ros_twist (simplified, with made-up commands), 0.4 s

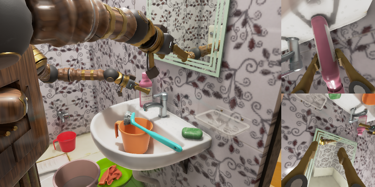R 514 254 1068, 44 79 -42, -87 49 0, 60. L 385 673 797, 80 37 -47, -42 91 0, 40. Camera 505 -369 1182, -13 92 -36, 99 14 0

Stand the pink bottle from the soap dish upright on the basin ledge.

right_twist: {linear: {x: 0.000, y: 0.000, z: 0.000}, angular: {x: 0.00, y: 0.00, z: 0.00}}
right_gripper: {position: 0.060}
left_twist: {linear: {x: 0.000, y: 0.002, z: 0.003}, angular: {x: 0.01, y: 0.01, z: 0.01}}
left_gripper: {position: 0.032}
